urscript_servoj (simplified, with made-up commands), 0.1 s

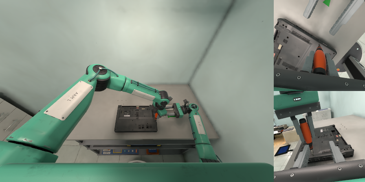R joints 10 18 6 79 -81 99 -89, 526 -229 118, -1 99 -12, 100 1 0, 50. L joints 88 -8 -117 82 91 -63 -157, 486 -156 123, 0 0 -100, -92 -38 0, 26. Torso joints 764. Base. Head 0 46. Camera 136 -3 756, 69 0 -72, 0 -100 0
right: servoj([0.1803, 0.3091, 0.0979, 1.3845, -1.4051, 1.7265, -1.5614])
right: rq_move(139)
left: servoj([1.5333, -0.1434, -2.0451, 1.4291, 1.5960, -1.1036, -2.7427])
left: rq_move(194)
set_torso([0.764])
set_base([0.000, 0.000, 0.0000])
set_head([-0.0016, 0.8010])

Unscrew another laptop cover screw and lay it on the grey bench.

right: servoj([0.1825, 0.3084, 0.0962, 1.3740, -1.4070, 1.7268, -1.5704])
left: servoj([1.5148, -0.1466, -2.0481, 1.4124, 1.5873, -1.1027, -2.5498])
left: rq_move(255)
set_torso([0.767])
